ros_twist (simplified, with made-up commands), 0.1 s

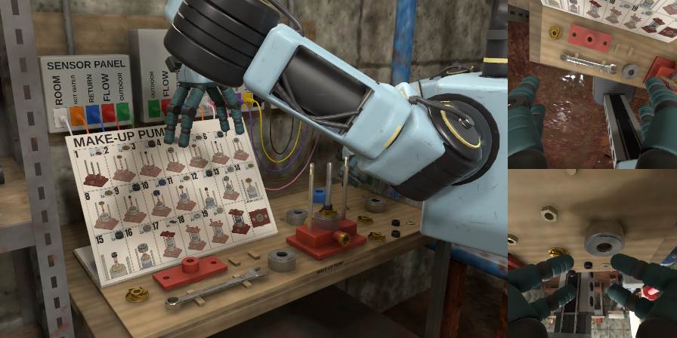R 410 -318 78, -50 20 -84, -36 -93 -1, 33, tips 19 -24 110, 19 25 110, -19 24 110, -19 -25 110. L 454 232 308, 0 0 -100, 0 -100 0, 112, tips 19 66 131, 19 -66 131, -19 -66 131, -19 66 131. Base. Camera -110 757 464, 63 -73 -28, -76 -65 0

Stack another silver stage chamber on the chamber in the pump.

right_twist: {linear: {x: 0.002, y: -0.018, z: -0.026}, angular: {x: 0.02, y: 0.03, z: 0.01}}
right_gripper: {position: 0.025}
right_thumb: {thumb_x: 0.000, thumb_y: 0.000, thumb_z: 0.000}
right_index: {index_x: 0.000, index_y: 0.000, index_z: 0.000}
right_middle: {middle_x: 0.000, middle_y: 0.000, middle_z: 0.000}
right_ring: {ring_x: 0.000, ring_y: 0.000, ring_z: 0.000}
left_twist: {linear: {x: 0.000, y: 0.000, z: 0.000}, angular: {x: 0.00, y: 0.00, z: 0.00}}
left_gripper: {position: 0.112}
left_thumb: {thumb_x: 0.000, thumb_y: 0.000, thumb_z: 0.000}
left_index: {index_x: 0.000, index_y: 0.000, index_z: 0.000}
left_middle: {middle_x: 0.000, middle_y: 0.000, middle_z: 0.000}
left_ring: {ring_x: 0.000, ring_y: 0.000, ring_z: 0.000}
cmd_vel: {linear: {x: 0.000, y: 0.000}, angular: {z: 0.00}}
